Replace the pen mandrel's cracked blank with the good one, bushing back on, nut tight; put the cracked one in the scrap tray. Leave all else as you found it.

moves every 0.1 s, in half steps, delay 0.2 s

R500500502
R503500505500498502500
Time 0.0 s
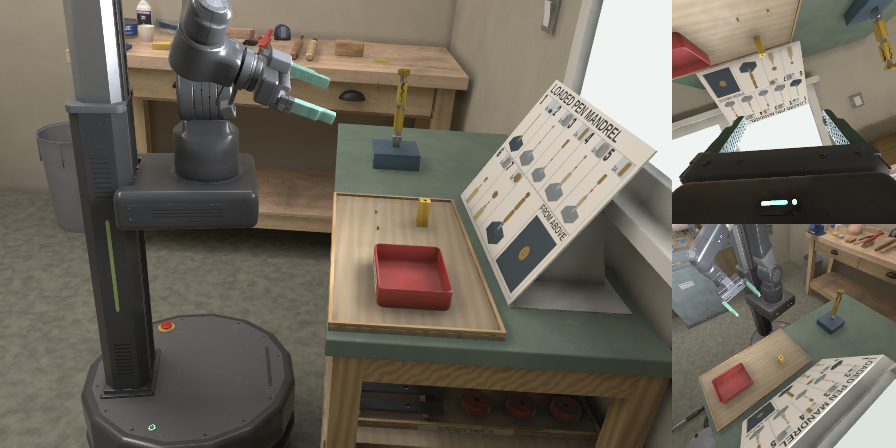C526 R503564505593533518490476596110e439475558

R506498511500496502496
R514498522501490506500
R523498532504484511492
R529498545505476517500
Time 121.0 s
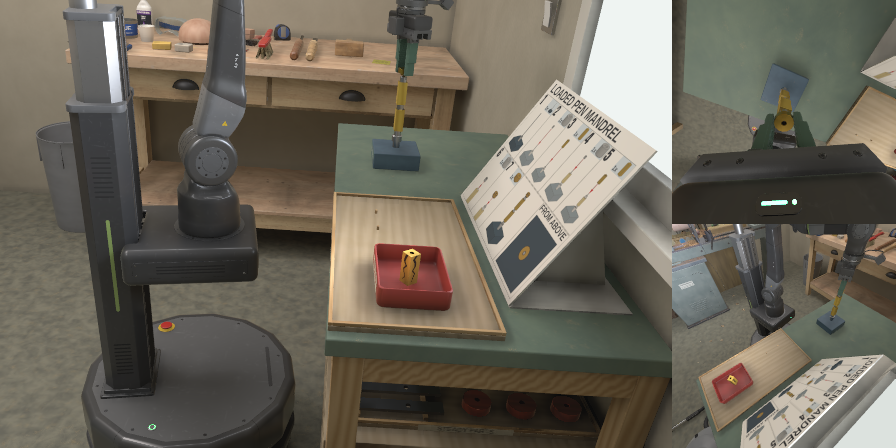C526 R545570597500600500517500401027e454511580

R496502501500604500500
R496502503500604500500
R496502503500604500500
R498502502502604500500
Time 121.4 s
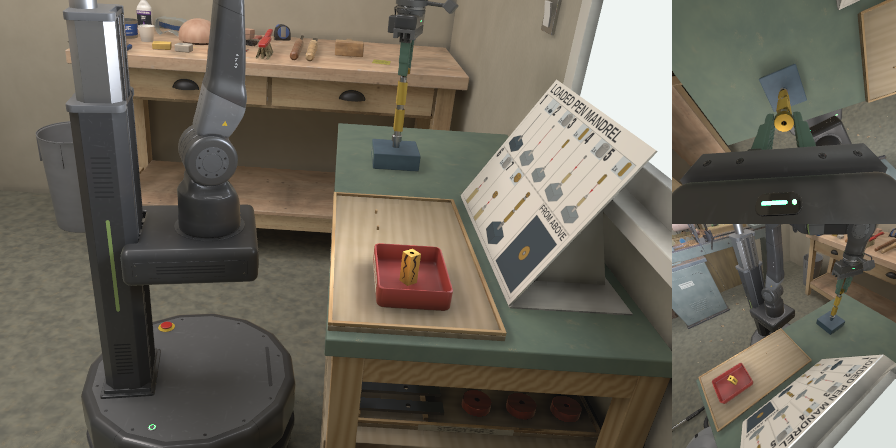C526 R545570597501600500453500412026e454511580

R498502502502604500500
R498502502500604500500
R498502502500604500500
R498502502502604500500
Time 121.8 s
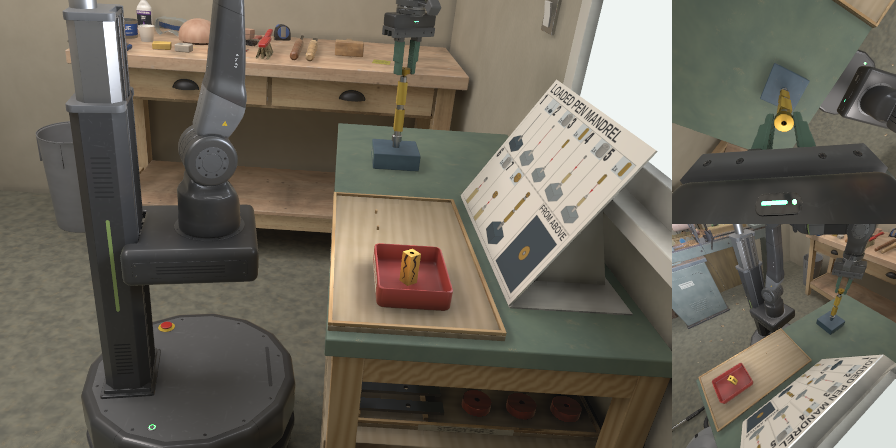C526 R545571597500600499403500477026e454511580

R498502502502604500500
R498502502502604500500
R498502502500604500500
R498502502500596500500
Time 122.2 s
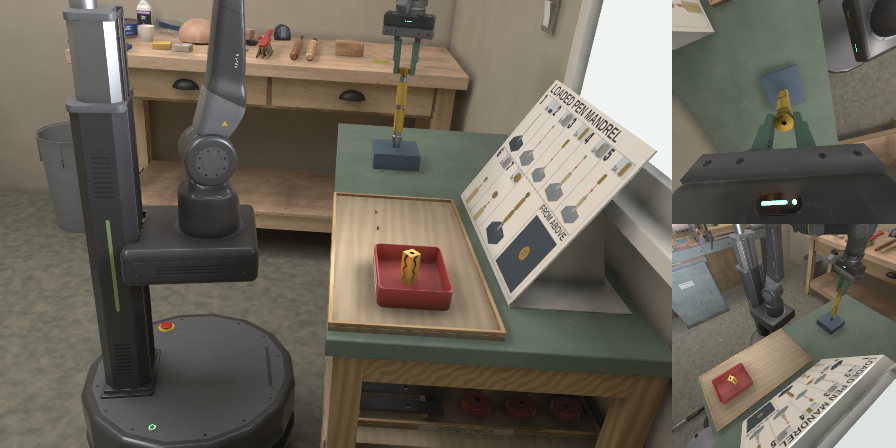C526 R545571597500600500409500542026e454511580

R498502502500562500500
hold
hold
hold
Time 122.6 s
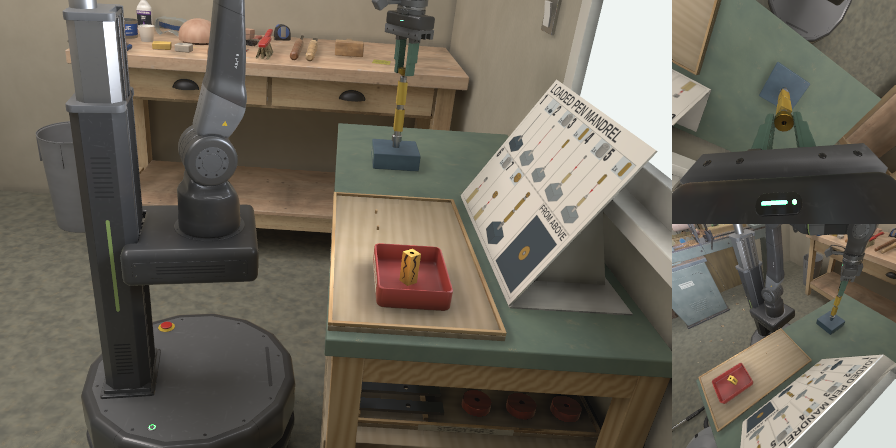C526 R545571597500600500445500583026e454511580

R498498500
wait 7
R498498500500500500511
hold
hold
hold
R500500498500490500500
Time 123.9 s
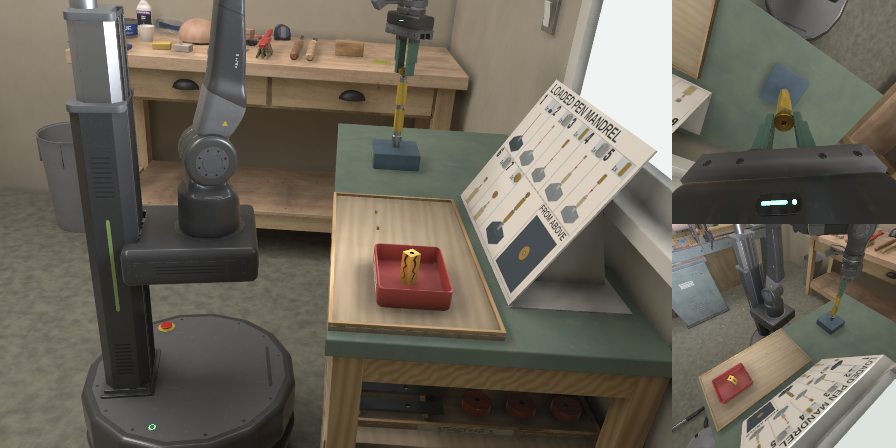C526 R545570597500600500445500583037e454511580

R500502500500450500500
R498502500500410500500
R498502500500390500500
R498500500500388500500
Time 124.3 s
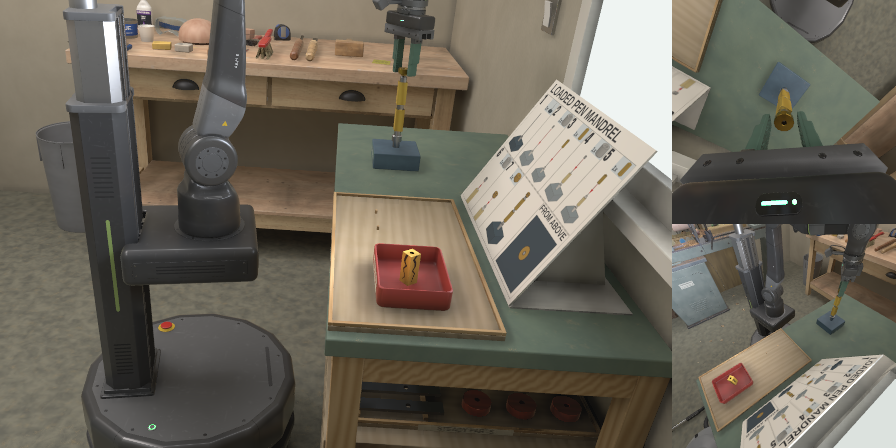C526 R545571597500600500420500560037e454511580

R498498500500388500500
R498498500500386500500
R498498498500386500500
R498500498500386500500
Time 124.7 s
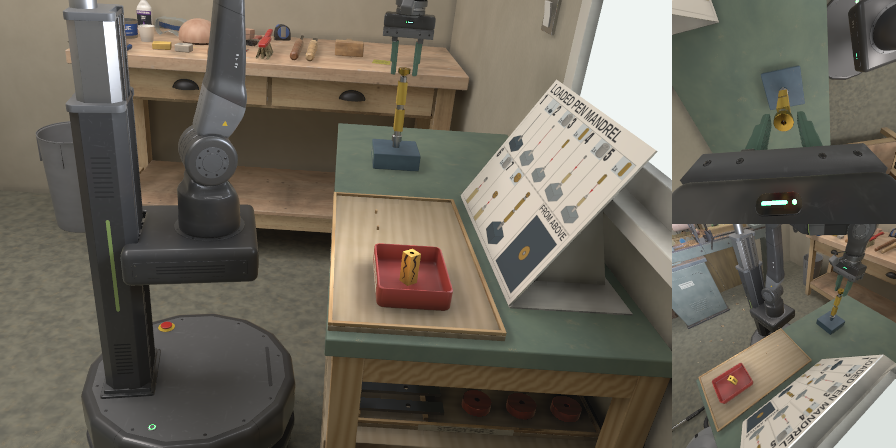C526 R545571597500600500400500492037e454511580

R500500498500386500500
R500498500500388502500
R500498500500388502500
R498500500500386500500
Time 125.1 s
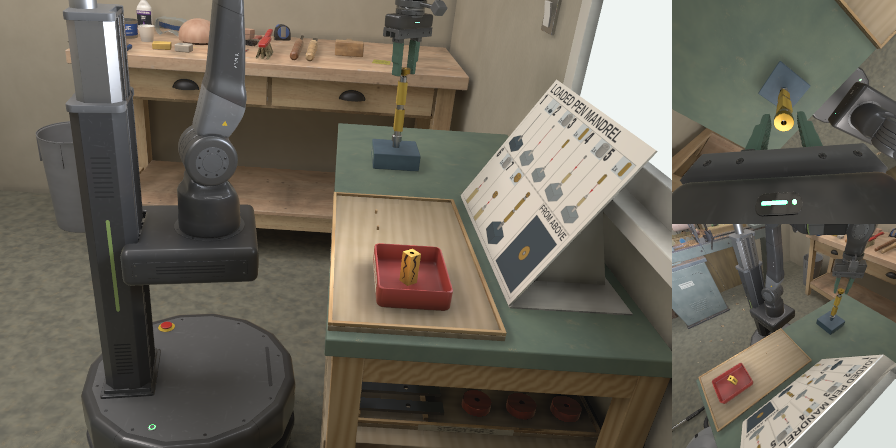C526 R545571597500600500448500415037e454511580

R498500498500386500500
R498498498500386500500
R500498500500388500500
R498498500500388500500
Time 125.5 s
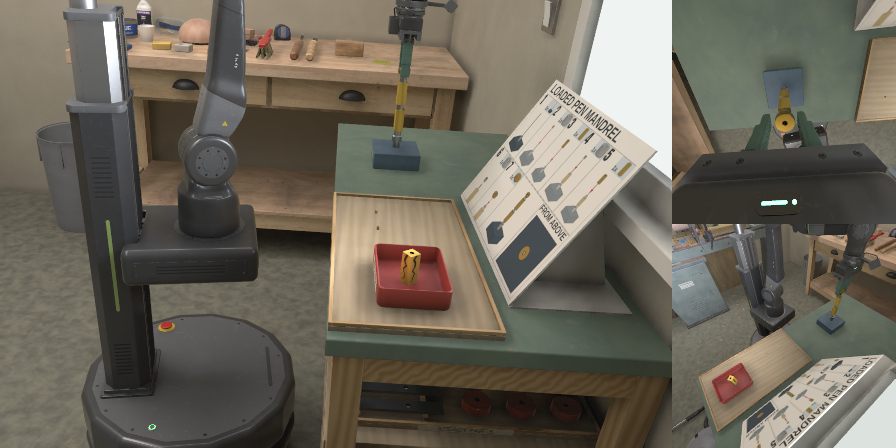C526 R545571597500600500518500402037e454511580

R498500500500386500500
R498500498500386500500
R500498498500386500500
R500498498500386500500
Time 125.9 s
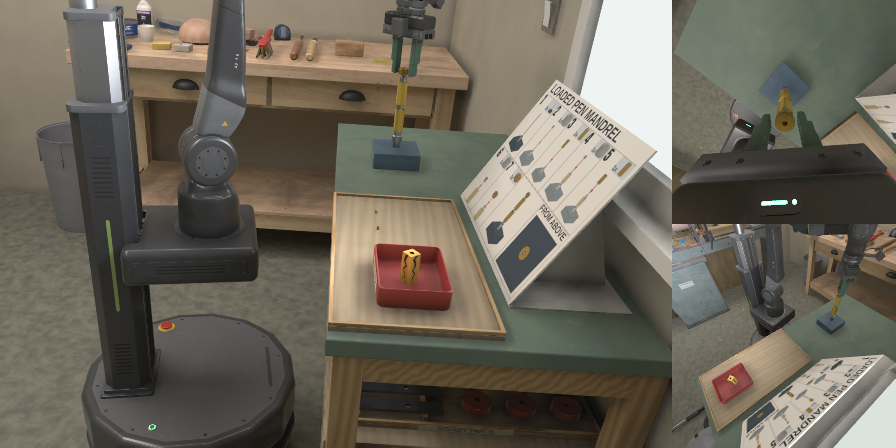C526 R545571597500600500585500447037e454511580

R498500500500388500500
R498500500500388498500
R498498500500386498500
R498498498500386500500
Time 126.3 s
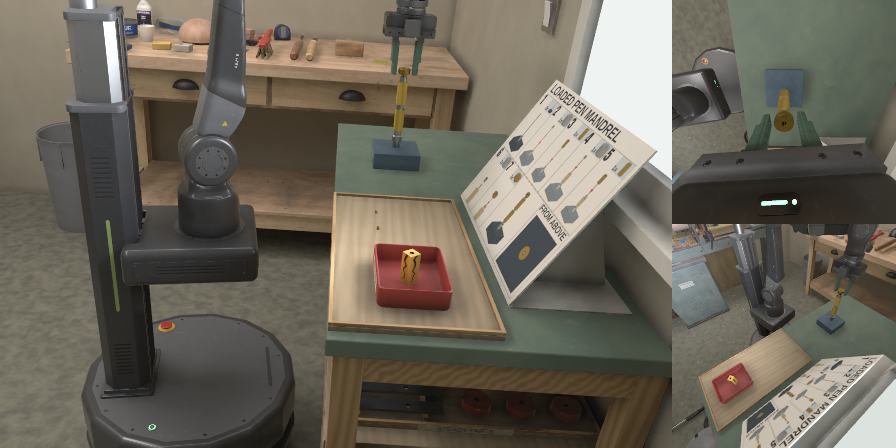C526 R545571597500600500593500537037e454511580

R500498500500386500500
R500500500500388500500
R498500500500388500500
R498498498500398500500
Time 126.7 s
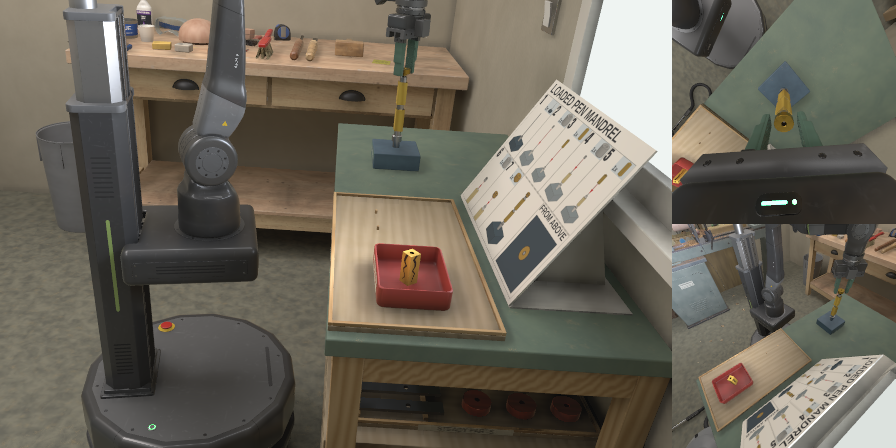C526 R545571597500600500535500594037e454511580

R498498498500436500500
hold
hold
R500498500500500500484
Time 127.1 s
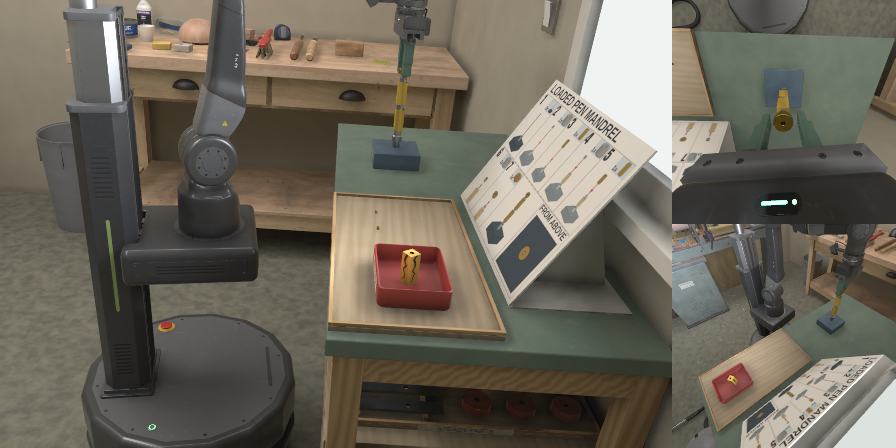C526 R545571597500600500487500599037e454511580

hold
hold
hold
hold
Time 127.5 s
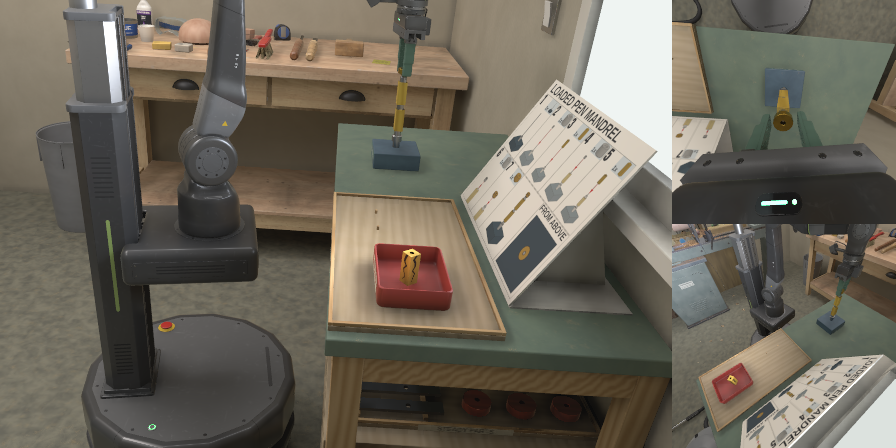C526 R545570597500600500486500599027e454511580

hold
R498500500500512500492
R498500500500552500500
R498500500500592500500
R498500500500610500500
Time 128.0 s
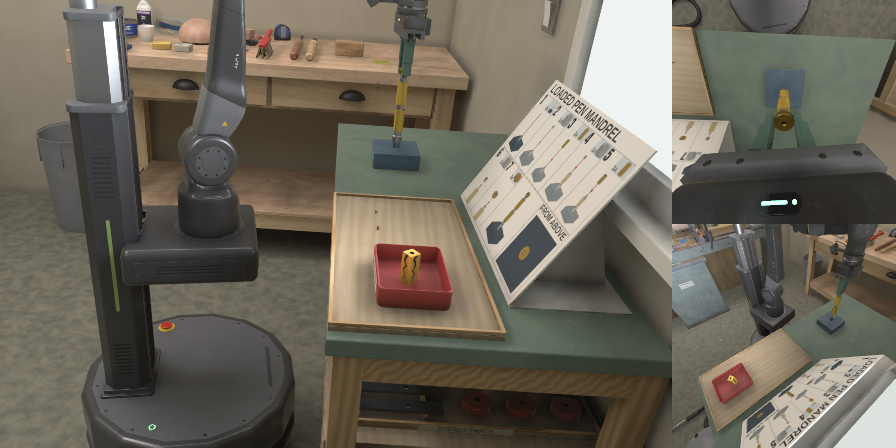C526 R545570597500600500512500599027e454511580

R498500500500612500500
R498500502500612498500
R498500502500614498500
R498500502500614500500
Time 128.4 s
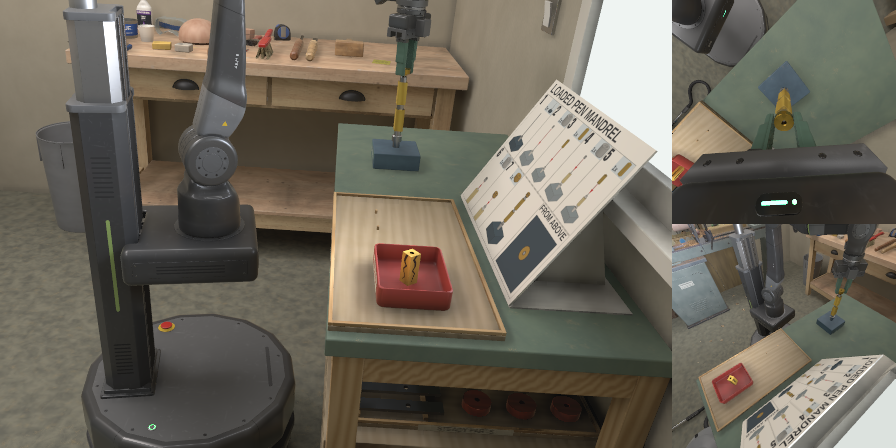C526 R545571597500600500581500559027e454511580

R498500502502614500500
R498500502502614500500
R498500502502614500500
R498500502500612500500
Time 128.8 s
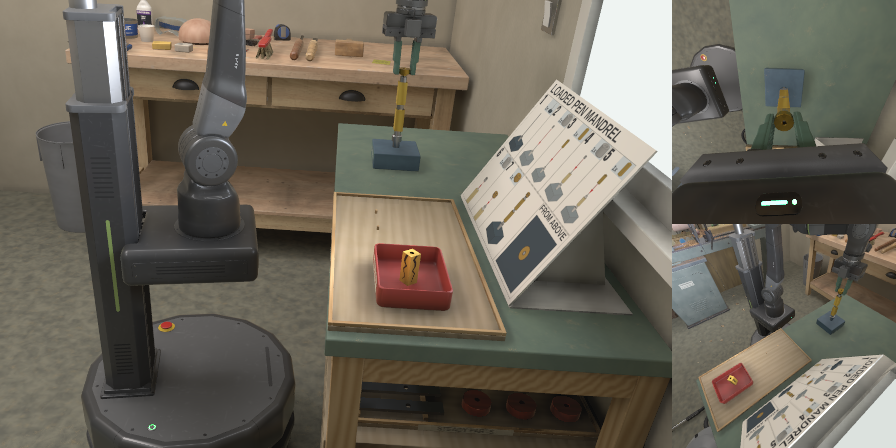C526 R545571597500600500598500479027e454511580

R498500502500612500500
R498500502500614500500
R498500502502614500500
R498500502500614498500
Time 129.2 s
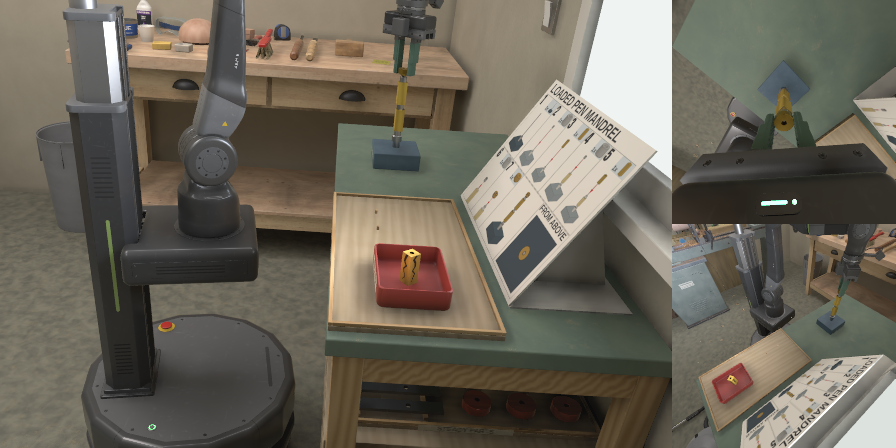C526 R545571597500600500559500419027e454511580

R498500502500614498500
R498500502500614500500
R498500500502614500500
R498500500502614500500
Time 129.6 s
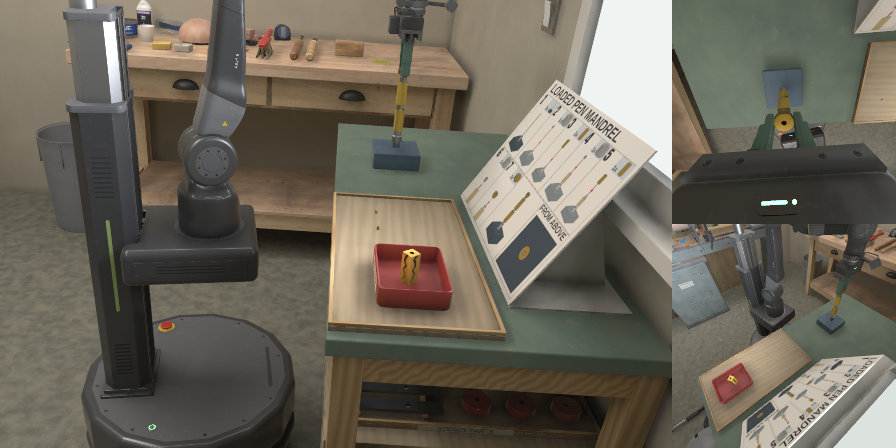C526 R545571597500600500480500402027e454511580

R498500502500614500500
R498500502500612500500
R498500502500612498500
R498500500500614498500
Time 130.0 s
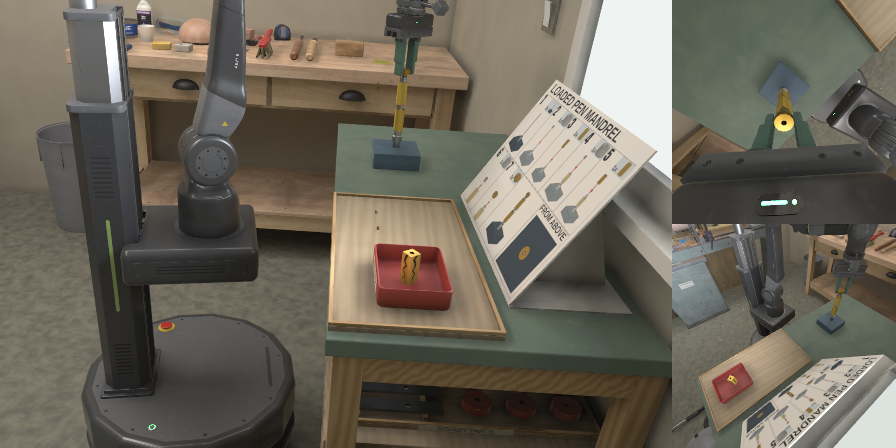C526 R545571597500600500414500449027e454511580

R498500500502614500500
R498500500502614500500
R498500500500614500500
R498500500500614500500
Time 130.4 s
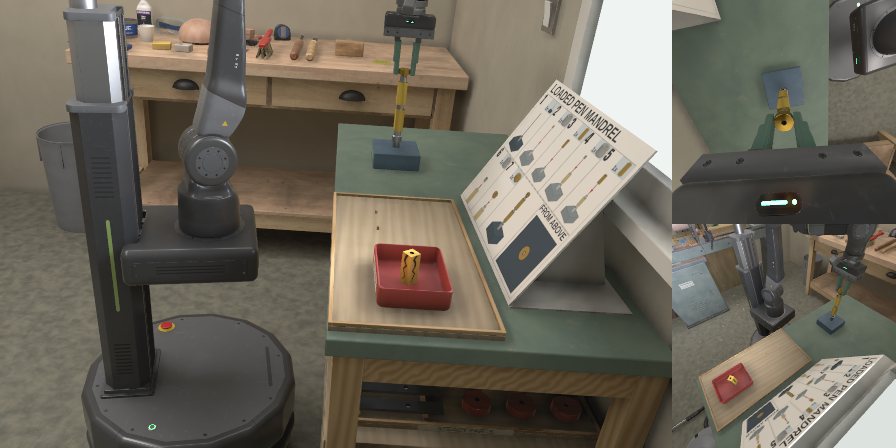C526 R545571597500600500405500530027e454511580

R498500500500602500500
R498500500500562500500
R498500500500522500500
hold
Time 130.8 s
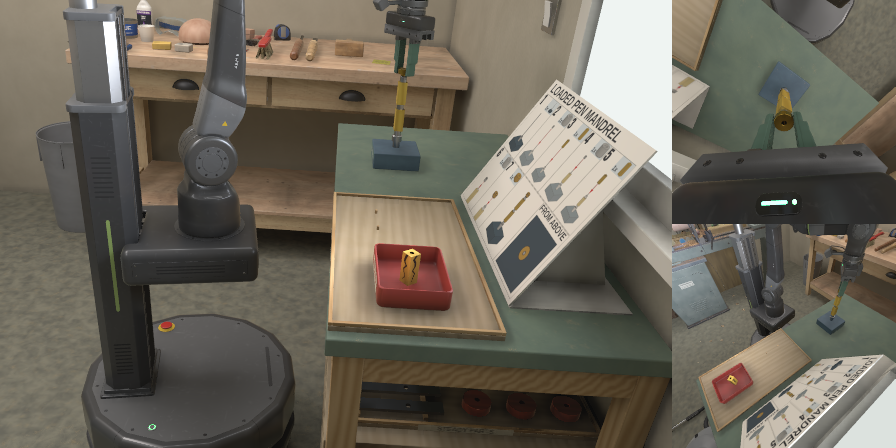C526 R545571597500600500444500583027e454511580

hold
R498500500500500498510
hold
R498500500500500500500
hold
